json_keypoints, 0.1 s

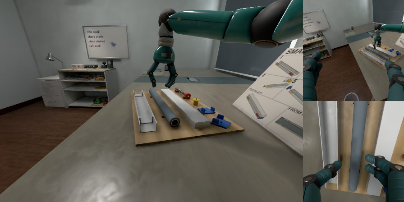R 596 -307 122, 1 8 -100, -15 -98 -8, 47, tips 0 -33 145, 12 32 146, -12 32 146. L 389 255 453, 69 -67 -27, -73 -64 -25, 126, tips 0 75 145, 12 -74 147, -12 -74 147. Base. Head -28 21. Camera 183 -43 232, 83 -43 -36, -46 -89 0
{"right": {"points": [595.2, -317.1, 241.5, 601.6, -274.0, 124.7, 591.3, -340.4, 119.1], "thumb": [0.0, -32.9, 145.2], "index": [11.5, 31.6, 146.2], "middle": [-11.5, 31.6, 146.2]}, "left": {"points": [306.5, 335.6, 484.8, 336.2, 207.7, 434.6, 442.1, 301.5, 471.0], "thumb": [0.0, 75.2, 145.4], "index": [11.5, -74.1, 146.5], "middle": [-11.5, -74.1, 146.5]}, "base": [0.0, 0.0, 0.000], "head": [-0.480, 0.369]}

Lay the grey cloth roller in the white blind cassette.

{"right": {"points": [614.2, -310.7, 218.5, 623.4, -275.7, 98.8, 605.1, -343.9, 98.2], "thumb": [0.0, -34.5, 145.4], "index": [11.5, 33.3, 146.3], "middle": [-11.5, 33.3, 146.3]}, "left": {"points": [306.3, 335.7, 484.8, 335.9, 207.8, 434.8, 441.9, 301.5, 471.1]}, "base": [-0.2, 0.2, 0.000], "head": [-0.479, 0.368]}
